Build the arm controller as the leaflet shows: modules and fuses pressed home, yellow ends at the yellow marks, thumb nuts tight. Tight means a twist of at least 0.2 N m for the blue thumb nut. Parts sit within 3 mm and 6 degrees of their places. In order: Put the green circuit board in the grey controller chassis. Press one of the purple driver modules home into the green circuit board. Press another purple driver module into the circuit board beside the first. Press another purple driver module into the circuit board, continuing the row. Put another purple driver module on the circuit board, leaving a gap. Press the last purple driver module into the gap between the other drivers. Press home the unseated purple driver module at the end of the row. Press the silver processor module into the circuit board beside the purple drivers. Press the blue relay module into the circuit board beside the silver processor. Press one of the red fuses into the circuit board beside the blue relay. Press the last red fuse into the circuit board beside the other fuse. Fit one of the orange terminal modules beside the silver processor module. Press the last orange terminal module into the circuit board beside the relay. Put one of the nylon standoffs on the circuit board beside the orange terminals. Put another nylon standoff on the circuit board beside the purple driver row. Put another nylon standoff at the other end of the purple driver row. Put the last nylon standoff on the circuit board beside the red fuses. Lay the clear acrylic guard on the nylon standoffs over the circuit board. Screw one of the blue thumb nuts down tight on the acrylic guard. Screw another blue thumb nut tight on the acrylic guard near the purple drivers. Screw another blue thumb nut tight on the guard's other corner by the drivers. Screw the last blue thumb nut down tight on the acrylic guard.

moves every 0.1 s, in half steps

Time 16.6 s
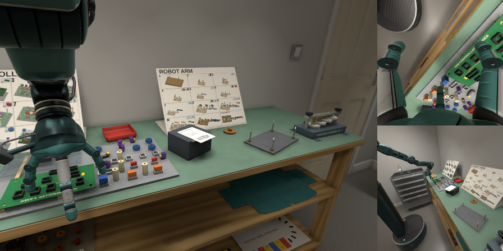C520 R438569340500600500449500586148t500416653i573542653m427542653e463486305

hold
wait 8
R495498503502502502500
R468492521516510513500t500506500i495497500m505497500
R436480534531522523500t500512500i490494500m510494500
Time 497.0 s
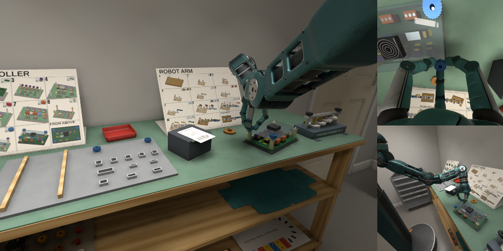C520 R562569440500600501400500504020t500482652i517510652m485509652e549517375

R498498498498558500500
R498498498498520500500
hold
hold
Rt500505498i494496497m507496497
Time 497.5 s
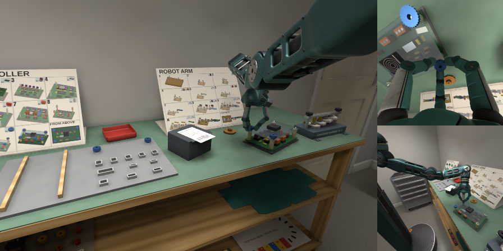C520 R562569440501600500404501530020t500482652i516510652m484509653e549509379

R498500498500496502500t500501500i500500501m501500500
R498500498500494502500t500499500i501501500m499500500
R498500500500486500500t500498500i501501500m499501500
R498500500500452500500t500498499i502501499m499501499
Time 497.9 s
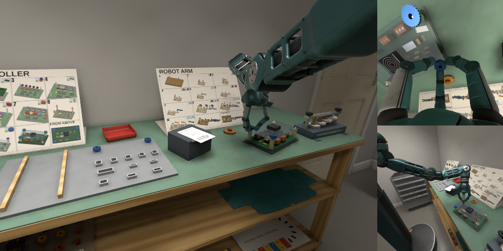C520 R562569440500600500403500525024t500480653i518510653m483510653e549511378

R498500500500418502500t500498499m499501499
R498500500500402502500
R500500500502398500500t500499500
R502500500502396500500
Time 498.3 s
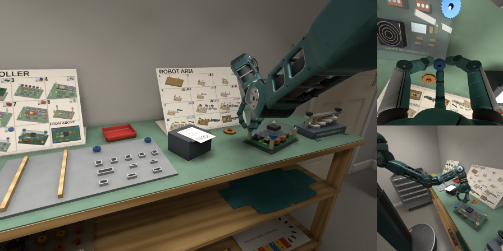C520 R561569440500600500409499458028t500478652i519511652m482511652e550526369

R502500500502398500500
R500500500500398500500t500501500m499501500
R500500500500404500500t500500501
R502500500502440500500
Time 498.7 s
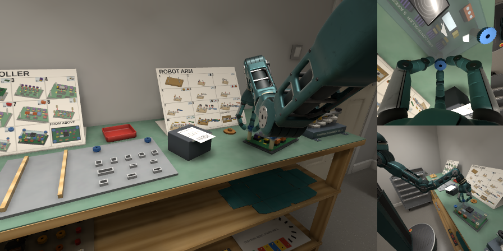C520 R561569440500600499462500407028t500478652i520511652m481511652e555534362

R502500500502480500500
hold
hold
Rt500506499i497498500m504498500
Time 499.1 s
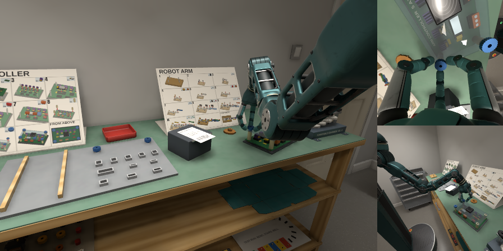C520 R561569440500600500471501404029t500477653i520511652m480511652e556534361

R500500500500504500500
R500500500500506500500t500506499m504498500
R500500500500506500500t500499500i501501500m504498500
R500500500500504500500t500503499i497498499m503498499
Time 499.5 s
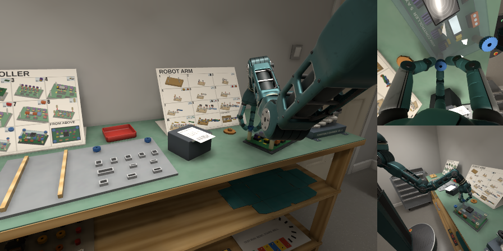C520 R561569440500600501467501405023t500481653i519511653m483510653e555534361

R500502498500510500500t500507497i491495496m508495496
R500502498498546500500t500509496i489494495m509495495
R500500498498582500500
R500500500500598500500m509495495
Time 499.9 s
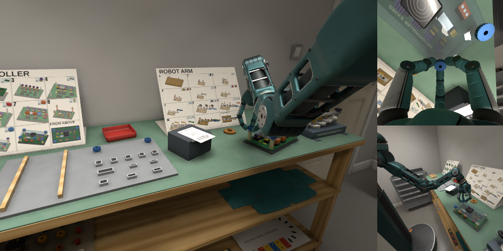C520 R562569440500600500439500421021t500482652i517510652m484509652e553532363

R500500498500600500500t500509496i490494495m510494494
R498500498500602500500t500510495i488493494m512493493
R498500498498602498500t500511495
R498500498498602498500
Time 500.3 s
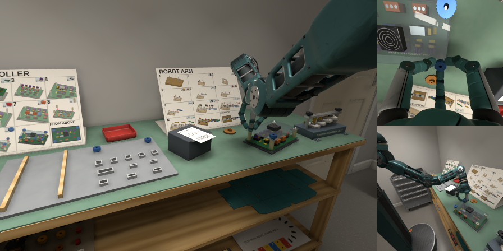C520 R562569440500600500401500485020t500482652i517510652m485509652e550521372

R498498498500594500500i488492494
R498498498500558500500
R498498498498520500500
Rt500509496i490494495m510494495
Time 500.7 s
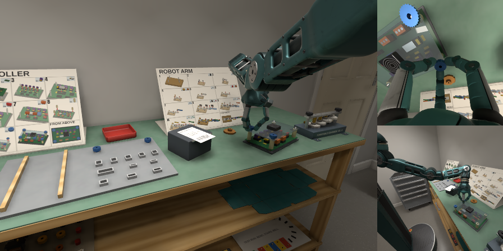C520 R562569440500600500404500530020t500482652i517510652m484509652e549509379

Rt500510496i489493495m511493494
Rt500511495i489492494m512492493
Ri489492494
Rt500508497i491494496m509494496
R498498498500498500500t500503499i497498499m503498499
R498498498500496500500t500499500i501500500m499500500
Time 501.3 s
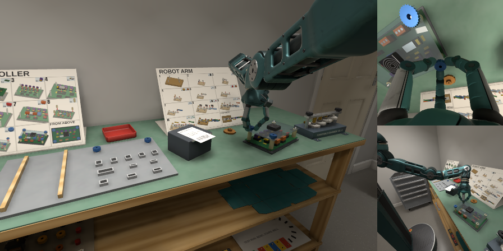C520 R562569440500600500404500529021t500482652i517510652m484509652e549509379

R498500498500494500500t500499500i501501500m499501500
R498500498500486500500t500498500i502501500m499501500
R498500500500454502500
R498500500500418502500m499500499
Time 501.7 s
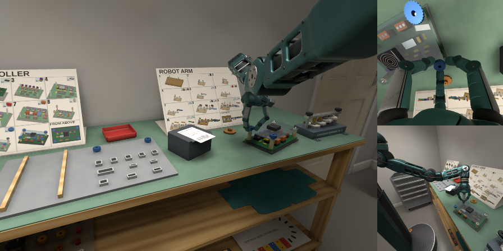C520 R561569440500600500401500513026t500479653i519511652m482510652e549514376

R500500500500402500500t500500499i500500499
R500500500502398500500i499500500
R500500500502398500500
R500500500502398500500
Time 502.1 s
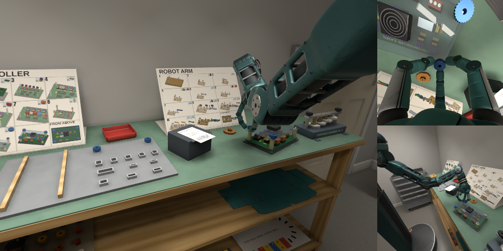C520 R561569440500600500419500442027t500478652i519511652m482510651e551529366

R502500500500398500500
R502500500500406500500
R502500502502442500500
R502500502502478500500
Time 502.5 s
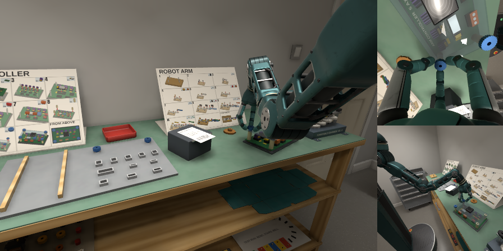C520 R561569440500600500469500405027t500478652i519511652m482511651e555534361

Ri499500499
hold
Rt500501501i501500500m500500501
R500500498500502500500t500503501m502499501
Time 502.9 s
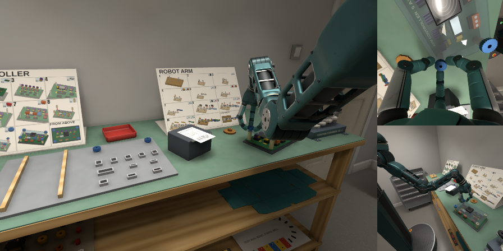C520 R562569440500600500471500404026t500479652i519511652m482511652e556534361

R500502498500504500500t500504501m503498501
R498502500500506500500t500505500m504498500
Rt500500499m502499500
R500500498498504500500t500504497i495497498m505497497
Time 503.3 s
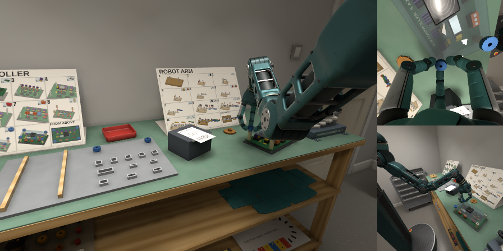C520 R561569440500600500468500405024t500481653i520511652m484510653e555534361

R500500498498512500500t500508496i490494496m510494495
R500500500500546500500t500512495i487492494m513492493
R500500500500580500500
R500500498500596500500t500508497i493496497m508495496
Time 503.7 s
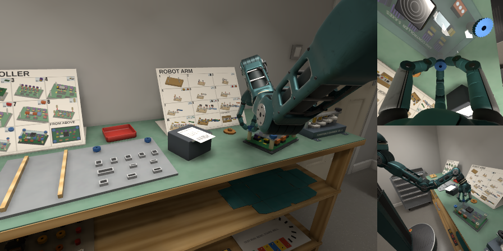C520 R561569440499600500432500427021t500482652i518510651m485509652e553532363

R500500498500600500500t500509496i492495496m509494495
R500500498500602498500t500510496i490494495m511493494
R500500498498602498500t500511495i489493494m512493493
R498500498498602500500
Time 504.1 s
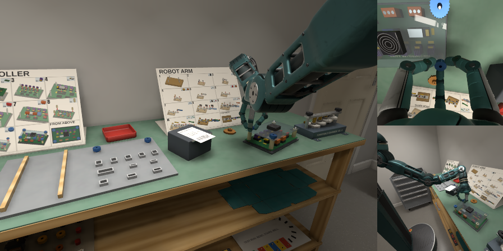C520 R562569440500600500400500494021t500482652i517510651m485509652e549521372

R498500498500594500500m512492493
R497498496500558500500
R497498496498522500500
hold
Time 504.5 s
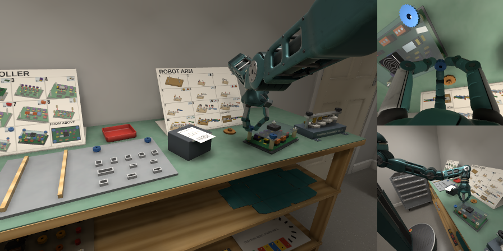C520 R562569440501600500405501530021t500482652i517510651m485509652e549510379

hold
R498498498500496502500t500508496i492495496m509494495
R498498498500494502500t500503499i497498499m503498499
R498498498500494500500t500499500i501500500m499500500
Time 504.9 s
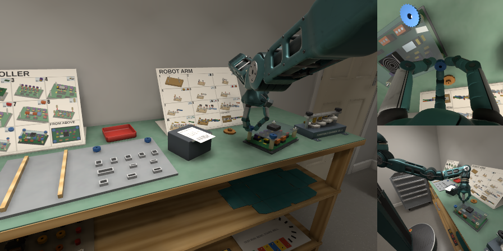C520 R562569440500600500404500528022t500481652i517510651m484509652e549510379

R498500498500488500500t500499500i501501500
R496500499500454502500t500498500i502501500m499501500
R498500500500416502500
R500500500500400500500i501500500
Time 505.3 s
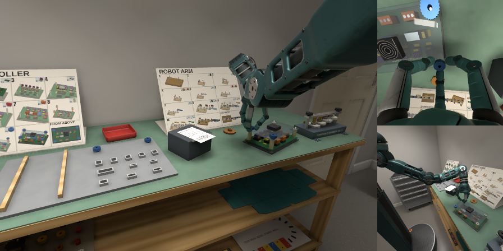C520 R561569440500600500401500486026t500478653i519511651m482510653e549519374

R500500500500396500500t500500499i499499499
R500502502502396500500i498499499
R500500502502398500500t500501499i499499500
R500500500500398500500
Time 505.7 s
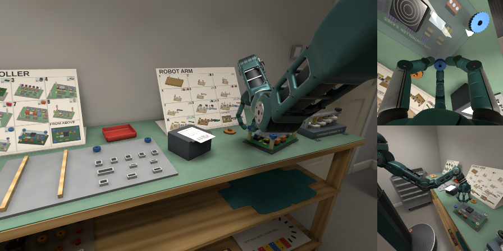C520 R561569440500600500439500421026t500479652i519511651m482510652e552531364

R502500500500406500500
R502500500502442500500i499499500
R500500500502478502500
R500500500
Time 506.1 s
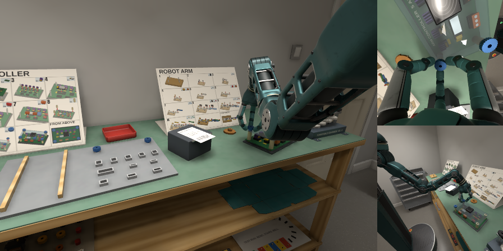C520 R561569440500600500471500404025t500479652i519511652m482510652e556534361

Ri498499499
hold
Ri498499499
Ri498499499
Ri498499499
Ri497499499
Rt500500501i501501501m502499500
R500500500500502500500t500503501i502501501m504497500
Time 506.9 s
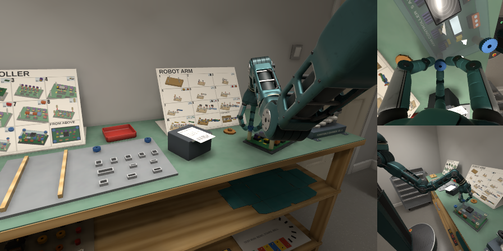C520 R561569440500600500471500404025t500479652i519511652m483510653e556534361

R498500500500504500500
R498502500500504500500t500505500m501500500
R500502500500504500500t500502499i497498499m504498498
R502502500500506500500t500506497i492495497m509495495
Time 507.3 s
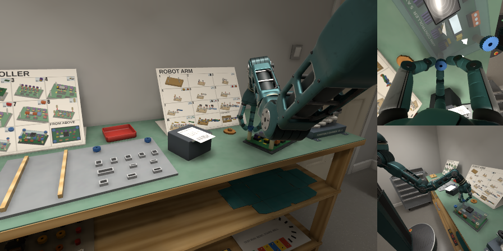C520 R561569440500600501468500405023t500481653i519511652m484509653e555534361

R502502498498510498500t500507496i489494495m512493494
R500500498498540498500i491495496m510494495
R500500498500578500500
R500500498500598500500t500508496i491495496m511494494
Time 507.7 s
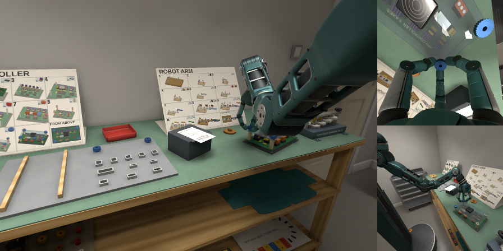C520 R561569440500600500433500425021t500481652i518510652m485508652e553532363

R502500498500602500500t500509496i490494495m512493494
R500500498500600500500t500510496i488493495m513492493
R500500498498602500500
R499500496498602500500
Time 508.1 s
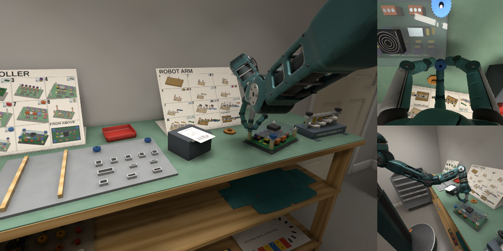C520 R562569440499600501400499492021t500482652i518510652m485508652e550522372

R497500496498596498500m513492493
R497500496498562498500
R497498496498524500500
hold
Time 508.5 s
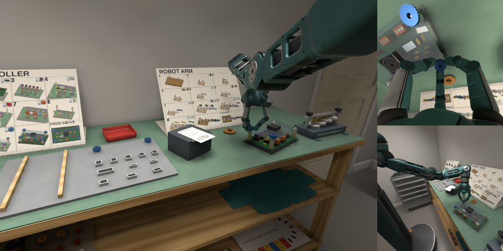C520 R562569440501600500404501530021t500481652i517510652m485509652e549509379

hold
Rt500508496i491495495m511493494
R497500496500496502500t500503499i497498499m504497498
R497500496500494502500t500499500i501500500m499500500
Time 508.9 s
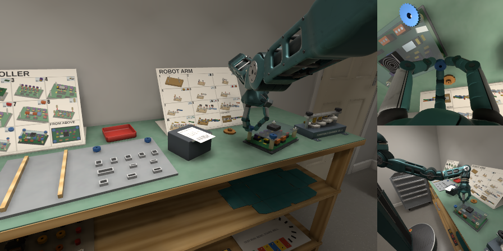C520 R562569440500600501404500528022t500481652i518510652m484509653e549510379

R497500496498486500500
R496500499498452500500t500498500i502501500m499501500
R496500501500416502500t500498500i502501500m499501500
R498500500500400502500t500498500i501501500
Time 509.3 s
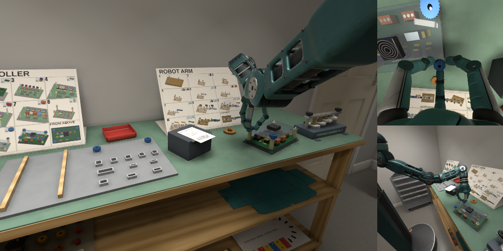C520 R561569440500600500401500486027t500478653i519511652m482510653e549519374

R500502500500398500500
R500502502502396500500i499500500
R500500500502396500500
R500500500502396502500
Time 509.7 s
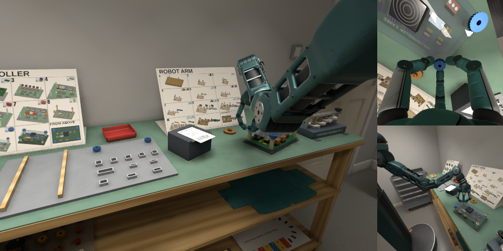C520 R561569440500600499439500421027t500478652i519511652m482510653e552531364

R502500502502404502500
R502500502502440500500m499501500
hold
Rm498501499
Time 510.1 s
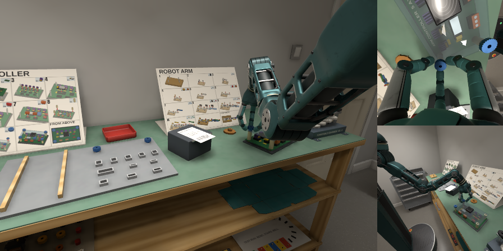C520 R561569440501600500471500404028t500478652i519511652m481511653e555534361

hold
Rt500503500i498499500m504498499
R500500500500502500500t500505500i496498500m504498500
R500500500500504500500t500505500
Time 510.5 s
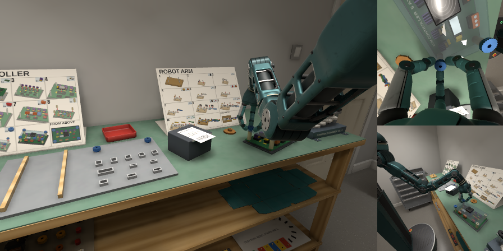C520 R562569440500600500470501405024t500480653i518510653m483510652e556534361

R498500500500504500500t500505500i501501500m499500500
R498502500500504500500t500503498i495497498m505497498
R498502500500506500500t500507496i490494495m510494495
R500502498498512500500t500510495i484491492m514492493
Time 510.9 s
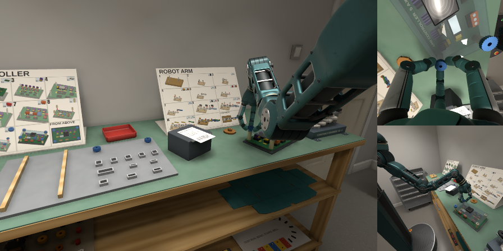C520 R561569440500600500466500406021t500482652i518510652m484509652e555534361

R500500498498544502500t500508496i487493494m511494494
R500500498500580500500t500506497i490495495m508496496
R498500498500598500500t500507497m509495496
R498500498500602500500t500508497i489494495m510495495
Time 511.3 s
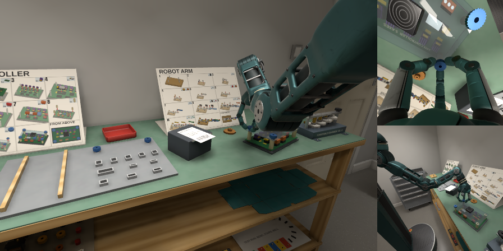C520 R562569440499600500420500441021t500481652i517510652m484509652e552530365

R498500500500602498500t500510496i488493494m512494494
R498500498498602498500i487493493
R498500498498602500500
R498500498500594500500m512493494
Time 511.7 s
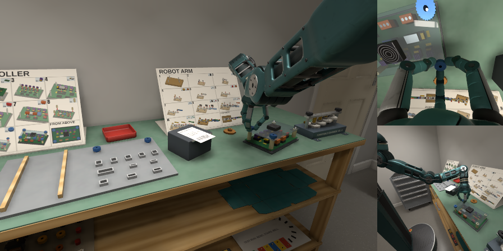C520 R562569440500600500400500503021t500482652i517510652m484509652e549517375

R498500498500560498500
R498498498498522500500
Rt500506497i491495496m508496496
Rt500507497i491495496m509495496
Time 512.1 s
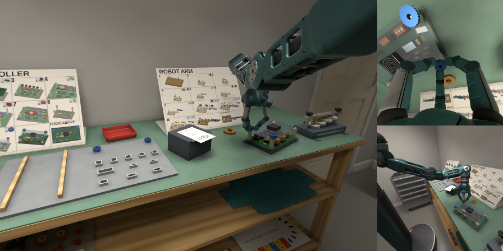C520 R562569440500600500404500529021t500482652i517510652m484509652e549509379

Rt500506498i492496497m508496497
R498500498500498500500t500502499i497498499m503499499
R498500498500496500500t500499500i501500500m500500499
R498500498500494500500m499500500
R498500500500488500500t500499500i502501500m499501500
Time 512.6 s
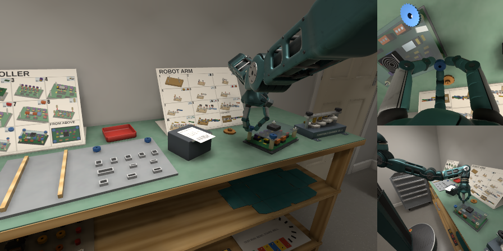C520 R562569440500600500404500527024t500480652i518510652m483510652e549510379

R498500500500456500500t500499500m499501500
R498500500500418500500
R500500500500400500500
R500502500500398500500t500500499
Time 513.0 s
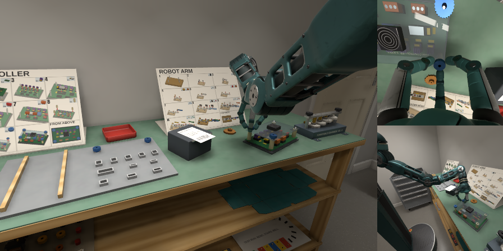C520 R561569440500600500403500476027t500478653i519511652m482511652e549523371

R500502500500398500500i499500500
R500500500500398500500
R502500500500398502500
R502500500502406502500
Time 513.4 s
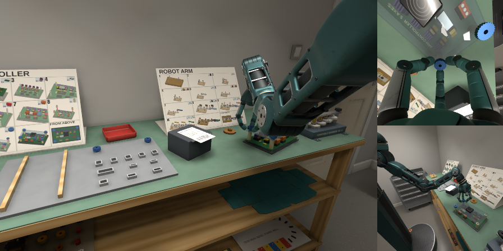C520 R561569440500600499455499411027t500478652i519511652m482511652e553532363

R502500500502440500500
Ri499500499
hold
hold
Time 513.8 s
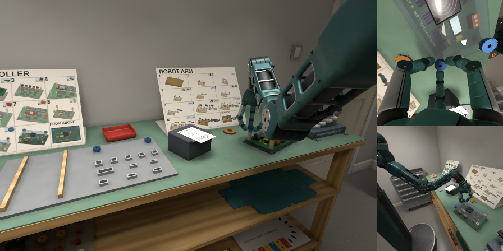C520 R561569440500600500471500404027t500478652i519511652m482511652e556534361

R500500500500502500500t500501501i501500501m502499501
R500500500500504500500t500503501m504498501
R500500500500504500500t500504500m504498500
R500500500500506500500t500505500m505497499
